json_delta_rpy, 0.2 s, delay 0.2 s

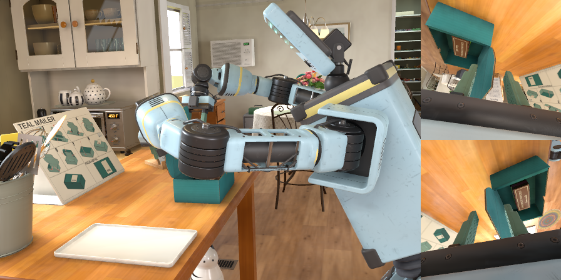R 638 -124 1095, -2 40 -92, -100 -2 1, 48. L 573 181 1077, 24 -63 -73, 94 35 1, 48. Base. Camera -121 1285 1365, 44 -88 -19, -90 -43 -5

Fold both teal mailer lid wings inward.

{"right": {"position": {"x": -1.6, "y": -0.3, "z": 0.1}, "rotation": {"roll": -0.1, "pitch": 0.1, "yaw": 0.0}, "grip": 0.00}, "left": {"position": {"x": -0.8, "y": -1.0, "z": -0.4}, "grip": 0.00}}
